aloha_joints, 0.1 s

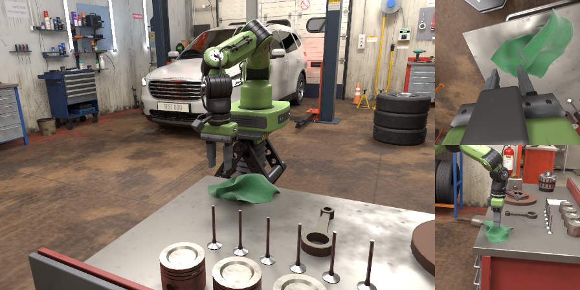R joints 65 66 -47 72 -55 35 -138, 98 -487 83, 0 0 -100, 100 -2 0, 41. Torso joints 327. Camera 518 -1287 410, -45 85 -29, 89 46 -3
[1.132, 1.157, -0.828, 1.251, -0.965, 0.610, -2.401, 0.43, 0.327]

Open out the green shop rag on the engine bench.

[1.154, 1.141, -0.754, 1.293, -0.867, 0.621, -2.105, 0.27, 0.327]
